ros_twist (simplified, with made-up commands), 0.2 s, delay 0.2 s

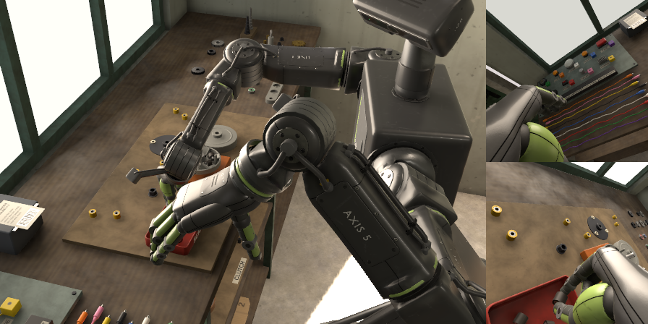R 516 -50 96, -1 -1 -100, 47 -88 0, 3, tips 15 34 125, 16 59 126, 7 45 65, -10 42 58, -22 42 52. L 327 441 456, 0 0 -100, -100 0 0, 96, tips 15 12 123, 21 -106 124, 4 -106 125, -13 -107 122, -28 -104 102. Base. Camera 227 951 976, 9 -80 -59, -99 -12 1

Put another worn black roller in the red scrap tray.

right_twist: {linear: {x: 0.001, y: 0.004, z: -0.060}, angular: {x: 0.00, y: 0.00, z: 0.00}}
right_gripper: {position: 0.000}
right_thumb: {thumb_x: 0.000, thumb_y: 0.000, thumb_z: 0.000}
right_index: {index_x: 0.000, index_y: 0.000, index_z: 0.000}
right_middle: {middle_x: 0.000, middle_y: 0.000, middle_z: 0.000}
right_ring: {ring_x: 0.000, ring_y: 0.000, ring_z: 0.000}
right_little: {little_x: 0.000, little_y: 0.000, little_z: 0.000}
left_twist: {linear: {x: 0.000, y: 0.000, z: 0.000}, angular: {x: 0.00, y: 0.00, z: 0.00}}
left_gripper: {position: 0.096}
left_thumb: {thumb_x: 0.000, thumb_y: 0.000, thumb_z: 0.000}
left_index: {index_x: 0.000, index_y: 0.000, index_z: 0.000}
left_middle: {middle_x: 0.000, middle_y: 0.000, middle_z: 0.000}
left_ring: {ring_x: 0.000, ring_y: 0.000, ring_z: 0.000}
left_little: {little_x: 0.000, little_y: 0.000, little_z: 0.000}
cmd_vel: {linear: {x: 0.000, y: 0.000}, angular: {z: 0.00}}
